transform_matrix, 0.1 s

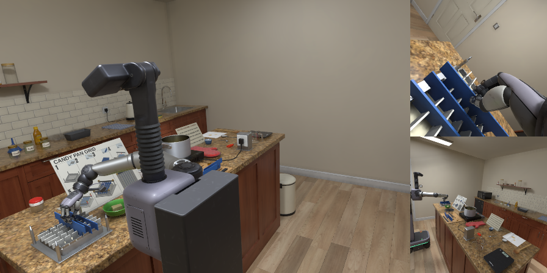R 556 9 87, 2 18 -98, -9 98 18, 0, tips 12 34 104, 19 44 105, 4 43 104, -9 36 47. Base. Camera -494 485 657, 58 -78 -26, -81 -58 -8
matrix: -0.995 -0.095 0.025 0.556 -0.088 0.979 0.184 0.009 -0.042 0.181 -0.983 0.087; gripper: 0.000; thumb: 0.012 0.034 0.104; index: 0.019 0.044 0.105; middle: 0.004 0.043 0.104; ring: -0.009 0.036 0.047
base: 0.000 0.000 0.000

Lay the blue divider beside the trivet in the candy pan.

matrix: -0.995 -0.094 0.025 0.557 -0.088 0.979 0.184 0.009 -0.042 0.181 -0.983 0.082; thumb: 0.016 0.062 0.089; index: 0.016 0.027 0.096; middle: 0.004 0.030 0.097
